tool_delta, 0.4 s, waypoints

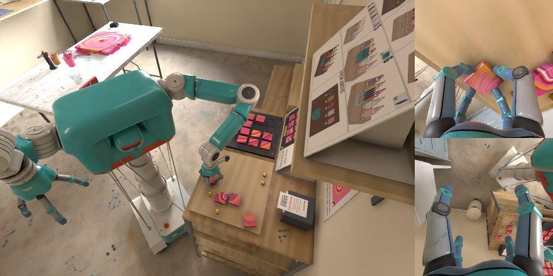R -422 513 237, 1 100 1, 83 -1 56, 126, tips 0 -73 123, 72 0 123, 0 72 123, -72 0 123. L -20 902 506, 0 100 1, 95 0 -32, 49, tips 0 31 123, 32 0 123, 0 -31 123, -31 0 123. Base. Camera 1781, -3 76 64, 100 4 0

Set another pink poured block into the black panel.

R500500500 L500500499500500500482t500491498i486500497m500515496r515500496 B500500500
